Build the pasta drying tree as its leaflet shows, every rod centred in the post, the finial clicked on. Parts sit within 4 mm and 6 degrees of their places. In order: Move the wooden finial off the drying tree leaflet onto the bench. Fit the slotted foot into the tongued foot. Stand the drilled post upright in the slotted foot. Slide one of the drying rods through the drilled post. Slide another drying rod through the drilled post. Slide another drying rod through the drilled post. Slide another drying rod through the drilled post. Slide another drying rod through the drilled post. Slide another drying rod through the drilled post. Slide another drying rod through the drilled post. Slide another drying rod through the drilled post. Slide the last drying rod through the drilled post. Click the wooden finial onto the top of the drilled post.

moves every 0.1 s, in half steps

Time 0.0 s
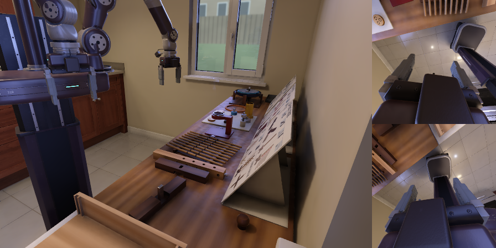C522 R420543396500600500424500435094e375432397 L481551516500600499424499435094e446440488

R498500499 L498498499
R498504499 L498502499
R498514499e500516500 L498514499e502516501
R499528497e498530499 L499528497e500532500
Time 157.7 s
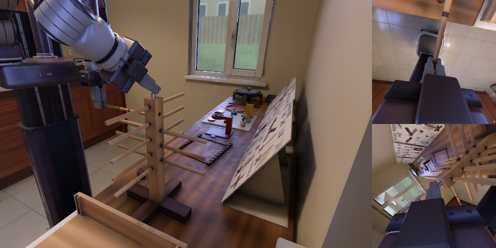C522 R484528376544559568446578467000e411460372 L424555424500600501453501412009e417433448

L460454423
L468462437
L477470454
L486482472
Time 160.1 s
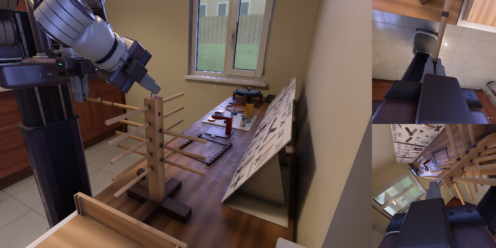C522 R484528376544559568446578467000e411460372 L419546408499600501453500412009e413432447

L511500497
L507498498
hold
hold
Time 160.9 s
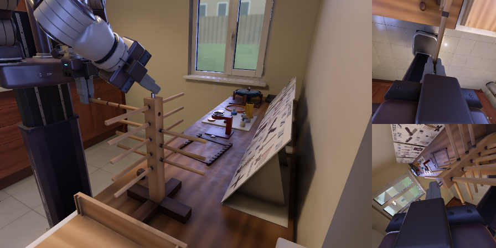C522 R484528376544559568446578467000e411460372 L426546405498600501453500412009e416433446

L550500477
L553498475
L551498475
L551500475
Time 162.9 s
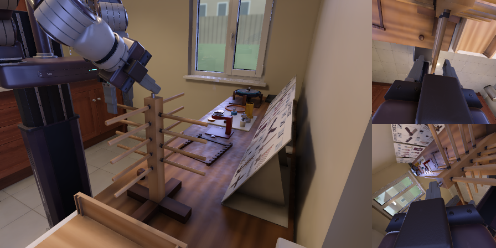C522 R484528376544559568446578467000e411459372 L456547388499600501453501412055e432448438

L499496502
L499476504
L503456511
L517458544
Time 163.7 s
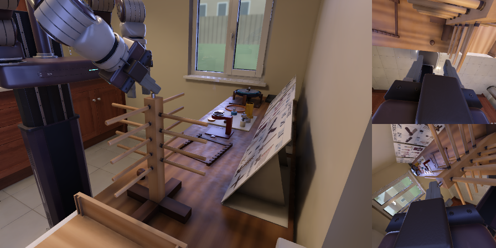C522 R484528376544559568446578467000e411460372 L468540407506600493448497415054e435436451

L566526556479518474500
L552546539477520473500
L537568523476520471500
L520590509476520471500
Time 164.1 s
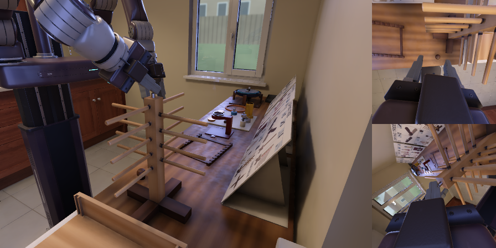C522 R484528376544559568446578467000e411460372 L478552413522594475436495423054e440436456

L511604499477520473500
L508612496477520473500
L502612494475518473500
L489610494475518473500
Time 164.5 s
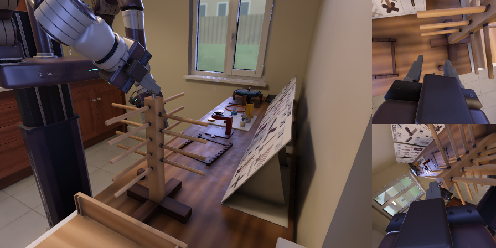C522 R484528376544559568446578467000e411460372 L479575412534584457425496434054e449455449

L476606496477516475500
L457604496480514478500
L442596495483512482500
L435584497488510485500
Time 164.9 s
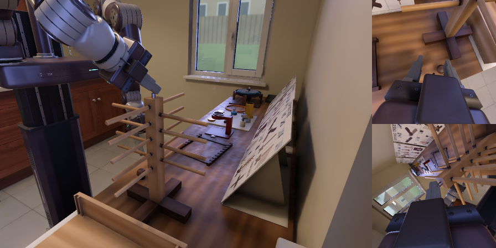C522 R484528376544559568446578467000e411459372 L470596411540572443419499442054e450482442

L437570498491508491500
L448554499492506493500
L462536500494504494500
L478520501
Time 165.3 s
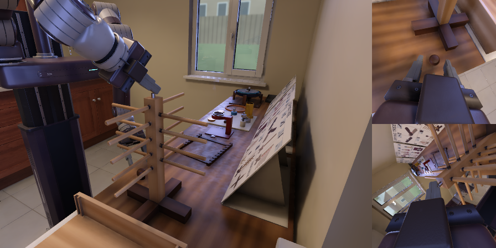C522 R484528376544559568446578467000e411459372 L461606411542567439417501445054e443498437

L493506502498502499500
hold
hold
L504512493
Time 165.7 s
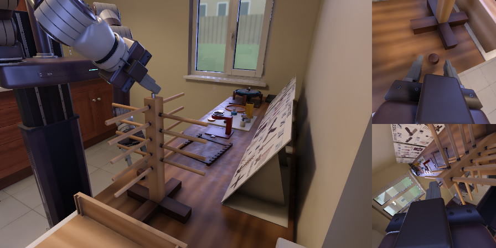C522 R484528376544559568446578467000e411460372 L461606411541567438416501445054e443499437

L508526488
L512532483501500503500
L513530481
L512524483
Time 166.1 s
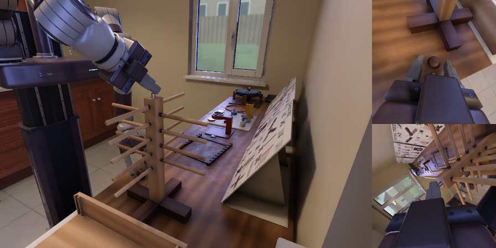C522 R484528376544559568446578467000e411460372 L463613407541567438416500445054e443504437

L508516488
L505508491
hold
hold
hold
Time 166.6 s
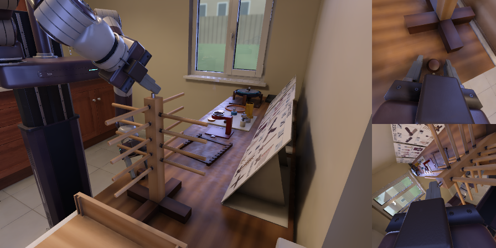C522 R484528376544559568446578467000e411459372 L464615405540568438416500445054e443507437

L499498502500500500460
L499498502500500500460
L499498502500500500460
L499500502500500500490
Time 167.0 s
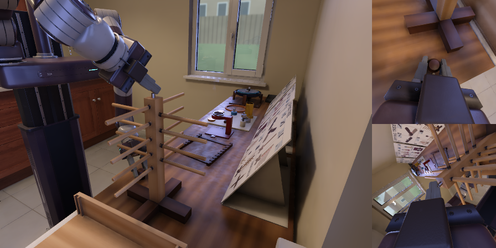C522 R484528376544559568446578467000e411460372 L464615405540568438416500445032e443506437

R498504506 L499486504498500499490
R497492503 L497462509498500499490
R491482495501498498500 L500434506
R481474481501498490500 L509410499
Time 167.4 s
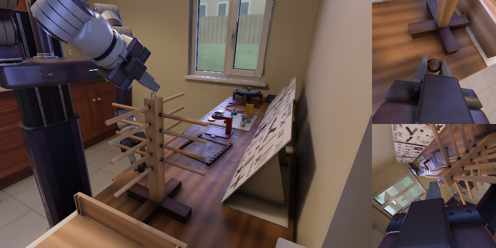C522 R483526375544558569447579467000e410458372 L464605406540567438416500445032e444499437

R470474471504496482500 L517394493
R466478463503496478500 L521388488
R465482461505494479500 L523388487
R465482461505494479500 L525386487
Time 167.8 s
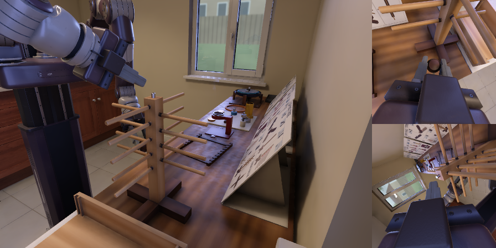C522 R476522366550548572461587469000e405458367 L469582404541567438416500445032e445477439

R468484464504494480500 L525386487
R473488472503496484500 L525386487
R482490484504498489500 L525384487
R491494495 L525384487
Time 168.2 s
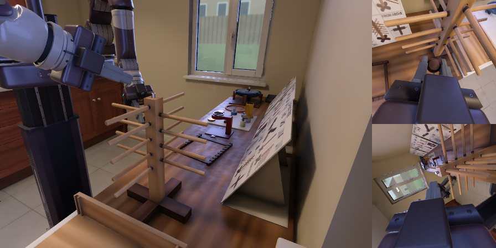C522 R472520360553541574471591470000e401460362 L474558401541567438416500445032e443454447

L525386487
L525386489
L524388485502500501500
L525388475
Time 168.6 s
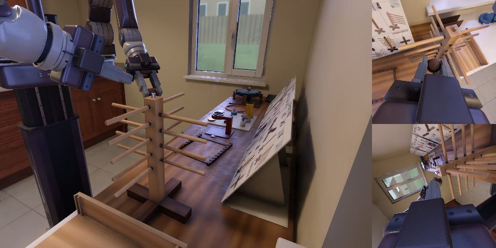C522 R472520361553541574471591470000e401461362 L479535397540568438416500445032e436436457

L524404453
L521426425
L515454410
L510474408499502497500
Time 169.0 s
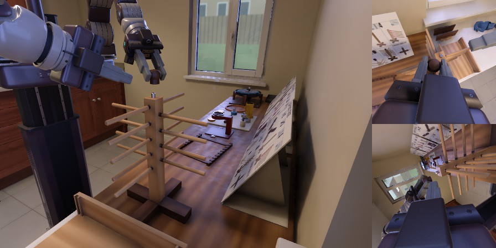C522 R472520361553541574471591470000e401461362 L483522381540568439416500445032e432432457

L506492426
L503510454
L499516478
hold
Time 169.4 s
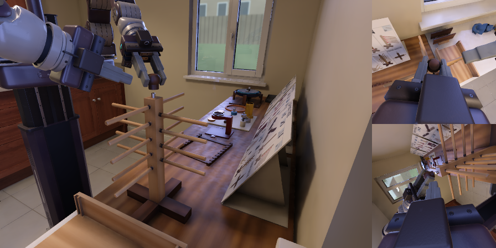C522 R472520360553541574471591470000e401460362 L484524372540567438416501446032e433437451

hold
hold
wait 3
R501498504
hold
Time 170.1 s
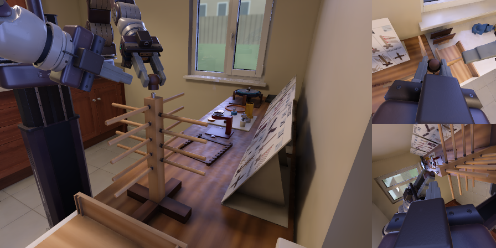C522 R472520360553541574471591470000e401461362 L484524372540567438416501446032e433437451

R500498506
hold
R499498504
L499500502
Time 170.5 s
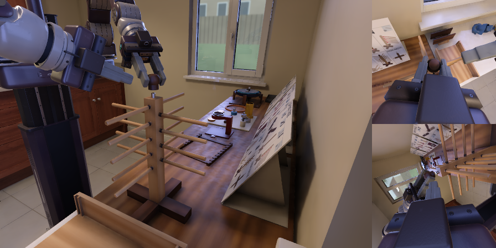C522 R472520361553541574471591470000e401461362 L484524372540567438416501446032e433437451

L498506499
L496510499
L498512499
L497510501
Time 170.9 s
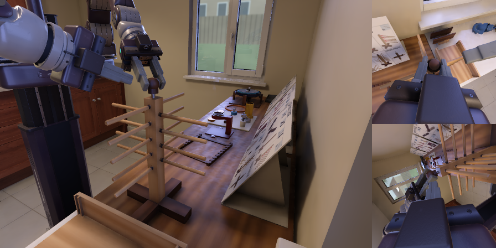C522 R472520361553541574471591470000e401461362 L484527371540567438416501446032e434438450

L499510504
L499510504
hold
hold
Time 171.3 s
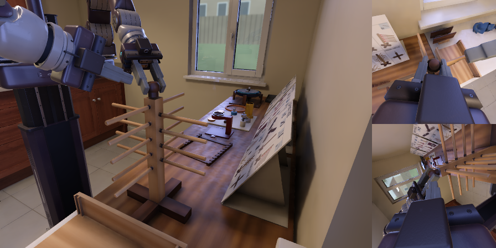C522 R472520361553541574471591470000e401461362 L484528371540567438416501446032e434439449

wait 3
L499496504
hold
hold
L497498503
hold
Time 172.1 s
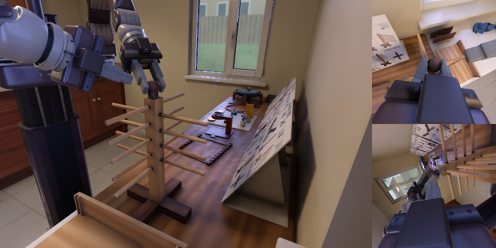C522 R472520361553541574471591470000e401461362 L484528371540567438416501446032e434439449

hold
L499504504
L499508504
L499512504
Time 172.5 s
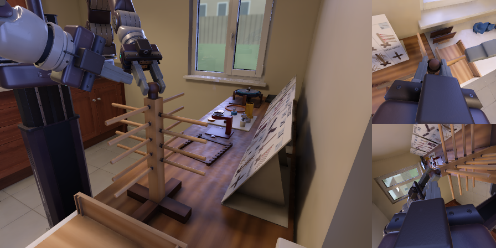C522 R472520361553541574471591470000e401461362 L484529371541567438416501446032e434440449

L499514504502500501500
L499520504
L499524504
L499524504
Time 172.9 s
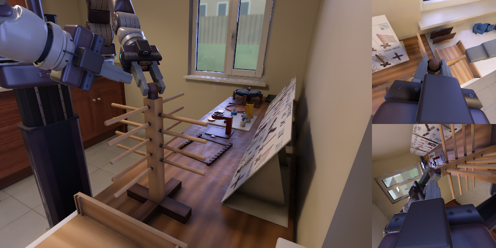C522 R472520361553541574471591470000e402461362 L484529371541566437416501446032e435440448

hold
hold
L498514506
L498506506
L499498504
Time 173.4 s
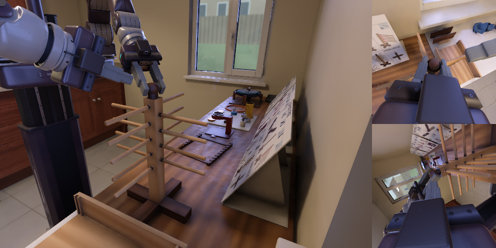C522 R472520361553541574471591470000e402461362 L484529371541567438416501446032e435440448

L499490504
hold
hold
L498492506
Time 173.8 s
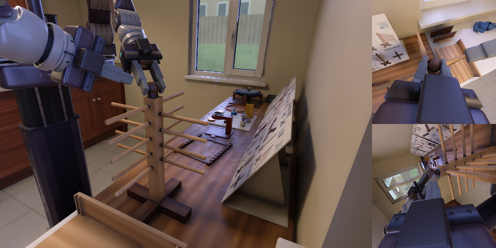C522 R472520361553541574471591470000e401461362 L484529371540568439416501446032e434439449

hold
hold
hold
L499500504
L499504504
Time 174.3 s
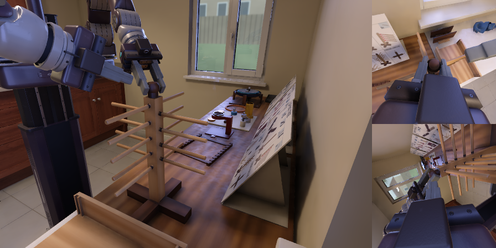C522 R472520361553541574471591470000e401460362 L484529371540568439416501446032e434439449

hold
hold
hold
R499498504498500499540 L499498504500500500538
R499498504498500499540
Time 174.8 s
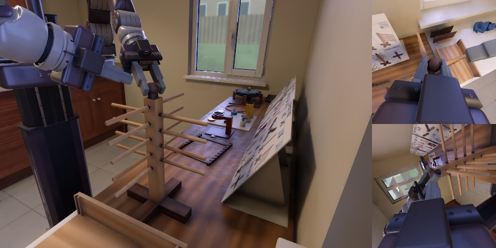C522 R472520361553541574471591470002e401460362 L484529371540568438416501446041e434440448

R499498504500500500540
R499498504500500500536
hold
hold
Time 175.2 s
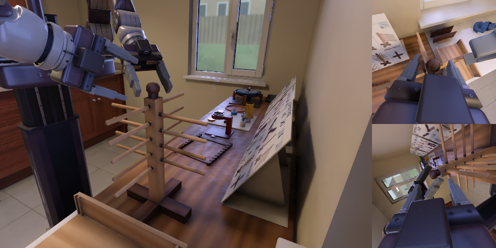C522 R472520361553541574471591470069e401460362 L484529371540568438416501446070e434440448

R491494503 L494492511
R472484501 L486478523
R454476497 L475466538
R444470498 L466462550
